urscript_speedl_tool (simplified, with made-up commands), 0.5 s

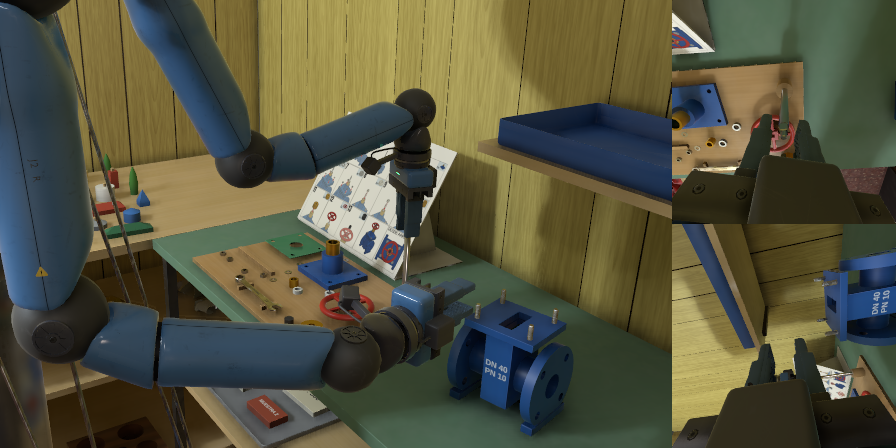R 179 471 935, 69 0 72, 0 100 0, 25. L 146 532 1346, 0 100 0, 31 0 -95, 28. Base. Camera 1497, 1 37 93, 100 -2 0

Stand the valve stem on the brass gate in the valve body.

right: speedl(in_tool([0.000, 0.000, 0.000, 0.00, 0.00, 0.00]), a=5)
right: rq_move(188)
left: speedl(in_tool([0.000, 0.001, 0.087, 0.01, -0.01, -0.01]), a=5)
left: rq_move(180)
set_base([0.000, 0.000, 0.000])
